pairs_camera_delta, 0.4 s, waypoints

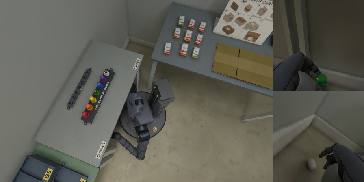R -141 -417 1973, 2 4 100, 34 -94 4, 49, tips 15 4 125, 15 94 125, 6 43 75, -10 40 66, -22 39 59. L -364 400 1458, -45 -25 86, 89 -19 41, 12, tips 16 -27 124, 16 -63 126, 7 -45 63, -11 -43 56, -22 -42 51. Base. Camera 1777, 0 -34 -94

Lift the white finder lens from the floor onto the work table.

R: position x=+8 y=-20 z=+2 rotation rx=-1.0 ry=-6.6 rz=+17.6 grip=-20 thumb thumb_x=+0 thumb_y=+12 thumb_z=+0 index index_x=+0 index_y=-17 index_z=+0 middle middle_x=+0 middle_y=+0 middle_z=+0 ring ring_x=+0 ring_y=+0 ring_z=+0 little little_x=+0 little_y=-1 little_z=-1 | L: position x=+0 y=+0 z=+0 grip=-12 thumb thumb_x=+1 thumb_y=-12 thumb_z=-3 index index_x=+1 index_y=+11 index_z=-3 middle middle_x=+0 middle_y=+0 middle_z=+0 ring ring_x=+0 ring_y=+1 ring_z=+0 little little_x=+1 little_y=+1 little_z=+0 | base forward=+0 left=+0 turn_left=+0.0
